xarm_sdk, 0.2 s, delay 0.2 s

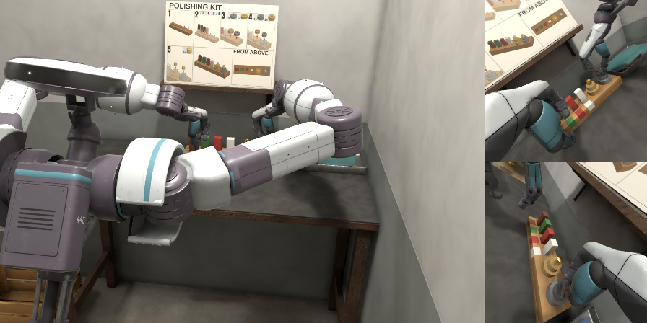R 868 -382 911, 11 -8 -99, 67 74 2, 1, tips 21 46 152, 28 58 150, 4 77 154. L 746 -151 940, 21 -5 -98, -94 25 -22, 38, tips 22 -29 153, 29 -87 155, 5 -87 154. Base. Camera -769 -471 1582, 90 9 -43, 12 -99 3
right.set_servo_cartesian([867.6, -381.6, 910.6, 179.1, 7.8, 137.6])
right.set_gripper_position(8)
right.move_thumb(21.2, 45.7, 152.1)
right.move_index(28.2, 57.5, 150.2)
right.move_middle(4.2, 76.9, 154.3)
left.set_servo_cartesian([746.1, -151.5, 940.4, -167.5, 0.1, -104.9])
left.set_gripper_position(268)
left.move_thumb(21.6, -29.3, 153.1)
left.move_index(29.3, -87.2, 154.8)
left.move_middle(5.4, -87.4, 154.2)
base.move(0.0, 0.0, 0.0)

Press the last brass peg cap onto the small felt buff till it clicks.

right.set_servo_cartesian([870.0, -383.6, 899.3, 179.4, 7.6, 137.6])
right.set_gripper_position(0)
right.move_thumb(26.1, 80.1, 135.9)
right.move_index(29.1, 44.3, 143.0)
right.move_middle(6.9, 57.6, 145.5)
left.set_servo_cartesian([748.0, -152.2, 938.8, -167.6, 0.2, -104.9])
left.set_gripper_position(267)
left.move_thumb(22.1, -28.9, 152.8)
left.move_index(29.3, -87.2, 154.9)
left.move_middle(5.3, -88.0, 154.4)
base.move(0.1, 0.0, 0.0)
